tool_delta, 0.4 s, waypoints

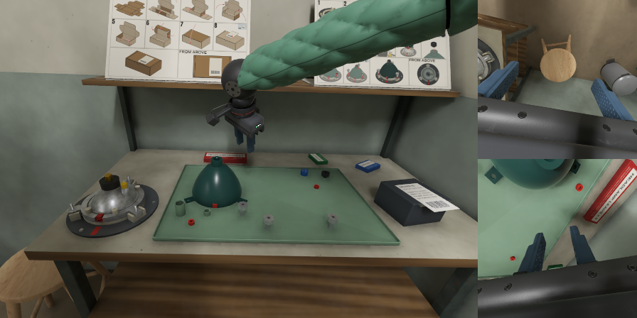R 27 251 607, 10 92 39, -65 -23 72, 38. L -658 105 322, 0 100 0, -100 0 1, 110. Base. Camera 401, 1 44 90, 100 -3 0

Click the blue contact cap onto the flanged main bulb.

R371441541486483471500 L500500500500500500500 B500500500
